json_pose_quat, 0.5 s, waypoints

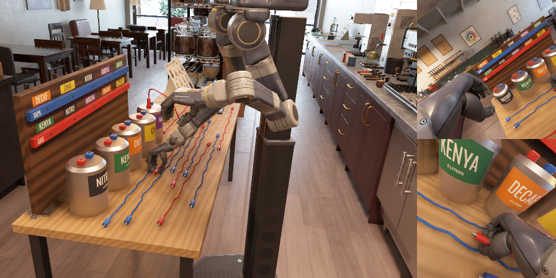R 352 -140 16, 11 11 -99, 93 -37 6, 21, tips 15 29 124, 21 65 126, 4 65 125, -13 65 121, -28 67 109. L 284 270 395, 37 -30 -88, -78 41 -48, 26, tips 15 -26 125, 21 -67 125, 4 -68 125, -12 -68 121, -28 -70 109. Base. Camera 327 1263 734, -13 -92 -37, -99 12 4
{"right": {"position": [0.352, -0.140, 0.016], "rotation": [0.016, -0.824, -0.561, -0.078], "gripper": 0.021, "thumb": [0.015, 0.029, 0.124], "index": [0.021, 0.065, 0.126], "middle": [0.004, 0.065, 0.125], "ring": [-0.013, 0.065, 0.121], "little": [-0.028, 0.067, 0.109]}, "left": {"position": [0.284, 0.270, 0.395], "rotation": [0.087, -0.492, 0.834, -0.233], "gripper": 0.026, "thumb": [0.015, -0.026, 0.125], "index": [0.021, -0.067, 0.125], "middle": [0.004, -0.068, 0.125], "ring": [-0.012, -0.068, 0.121], "little": [-0.028, -0.070, 0.109]}, "base": [0.000, 0.000, 0.000]}

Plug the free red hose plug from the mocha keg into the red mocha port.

{"right": {"position": [0.351, -0.140, 0.008], "rotation": [0.016, -0.823, -0.562, -0.079], "gripper": 0.011, "thumb": [0.015, 0.033, 0.124], "index": [0.021, 0.058, 0.126], "middle": [0.004, 0.059, 0.125], "ring": [-0.013, 0.059, 0.121], "little": [-0.028, 0.060, 0.109]}, "left": {"position": [0.282, 0.269, 0.395], "rotation": [0.088, -0.492, 0.834, -0.232], "gripper": 0.027, "thumb": [0.015, -0.025, 0.125], "index": [0.021, -0.068, 0.125], "ring": [-0.013, -0.069, 0.121], "little": [-0.027, -0.070, 0.109]}}
